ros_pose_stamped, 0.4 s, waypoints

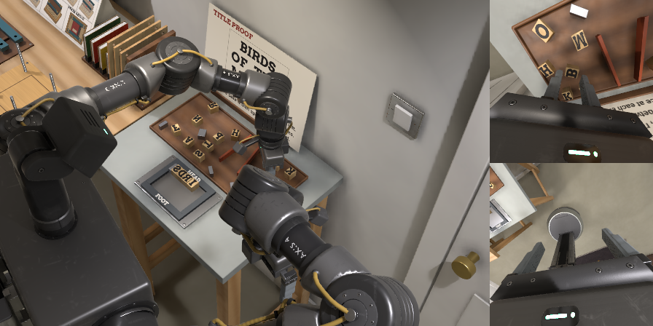R 344 -178 1259, 0 0 -100, 0 -100 0, 110. L 619 231 901, 0 0 -100, 33 94 0, 34. Camera -18 -676 2347, 33 52 -79, 86 -51 1
right_pose: {position: {x: 0.3435, y: -0.1781, z: 1.2593}, orientation: {x: -1.000, y: 0.000, z: -0.001, w: 0.001}}
right_gripper: {position: 0.1100}
left_pose: {position: {x: 0.6193, y: 0.2311, z: 0.9010}, orientation: {x: 0.169, y: 0.986, z: 0.001, w: 0.000}}
left_gripper: {position: 0.0339}

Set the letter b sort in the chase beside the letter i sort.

right_pose: {position: {x: 0.3435, y: -0.1775, z: 1.2593}, orientation: {x: -1.000, y: 0.001, z: -0.001, w: 0.001}}
left_pose: {position: {x: 0.6188, y: 0.2322, z: 0.8778}, orientation: {x: 0.170, y: 0.986, z: 0.001, w: 0.001}}
